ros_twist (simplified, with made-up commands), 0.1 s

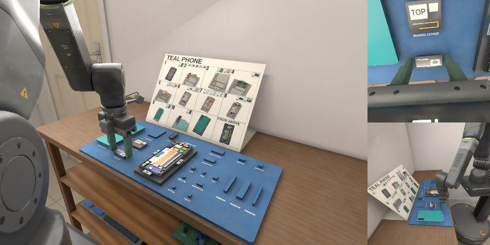R 432 203 28, 0 0 -100, -10 -100 0, 61. Camera 44 -223 384, 80 43 -43, 48 -88 1

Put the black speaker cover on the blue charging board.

twist: {linear: {x: 0.000, y: 0.000, z: 0.000}, angular: {x: 0.00, y: 0.00, z: 0.00}}
gripper: {position: 0.047}
